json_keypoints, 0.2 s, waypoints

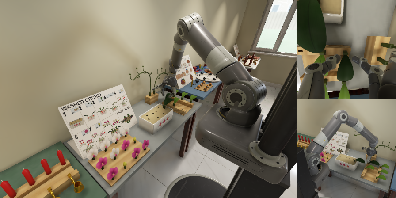R 594 -300 99, 12 9 -99, 99 2 12, 34, tips 0 -30 176, 30 125 157, 0 27 178, -30 125 157. Base. Camera 24 621 642, 56 -67 -48, -76 -65 3
{"arm": {"points": [579.4, -310.7, 217.6, 566.9, -300.7, 95.7, 620.2, -299.6, 102.1], "thumb": [0.0, -29.7, 175.7], "index": [30.3, 124.9, 156.8], "middle": [0.0, 27.3, 177.9], "ring": [-30.3, 124.9, 156.8]}, "base": [0.0, 0.0, 0.000]}

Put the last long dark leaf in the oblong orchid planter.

{"arm": {"points": [579.4, -309.6, 209.1, 568.6, -298.1, 87.1, 622.3, -297.5, 94.5], "thumb": [0.0, -29.8, 175.6], "index": [30.3, 124.2, 156.8], "middle": [0.0, 27.4, 177.9], "ring": [-30.3, 124.2, 156.8]}, "base": [0.0, 0.0, -0.001]}
